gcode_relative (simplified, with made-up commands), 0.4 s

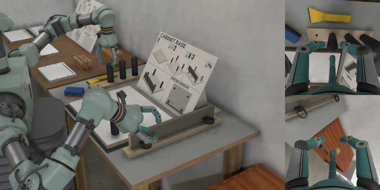R 503 -359 207, 71 28 -64, 62 -69 38, 46, tips 0 -31 147, 26 16 146, -26 15 146. L 462 413 128, 0 0 -100, 61 79 0, 46, tips 0 31 147, 27 -15 147, -27 -16 147. Base. Camera 286 -1339 858, 17 87 -47, 98 -20 -3

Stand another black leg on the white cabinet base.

T1 G91 G1 X0.0 Y0.0 Z0.0 A0.0 B0.0 C0.0 S46.0
T2 G91 G1 X-0.3 Y-0.4 Z-27.0 A0.0 B0.0 C0.0 S27.0
T2 M100 (thumb) 0.0 -11.9 0.0
T2 M100 (index) -10.5 5.9 0.1
T2 M100 (middle) 11.7 7.2 0.0
